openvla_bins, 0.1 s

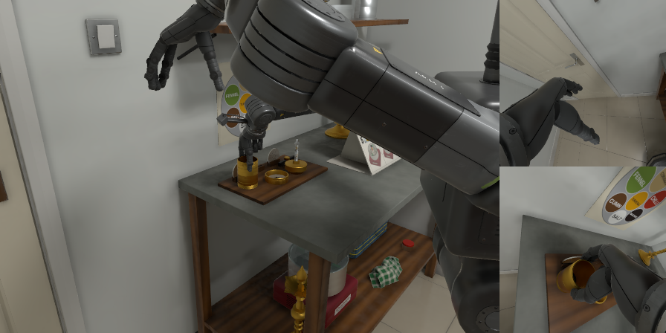R -8 -12 1177, 0 92 38, -20 -37 91, 59, tips 15 10 124, 24 84 125, 6 85 125, -10 40 61, -21 39 55. L -112 -154 686, 0 92 38, 97 9 -23, 96, tips 15 12 123, 21 -106 124, 4 -106 125, -13 -107 122, -28 -104 102. Base. Camera 530, 0 -92 -38

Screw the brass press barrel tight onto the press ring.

128 125 127 128 128 128 118 128 128 128 128 128 128 128 128 128 128 128 127 128 128 127 128 128 128 128 128 128 255 128 128 128 128 128 128 128 128 128 128 128 128 128 128 128 128 128 128
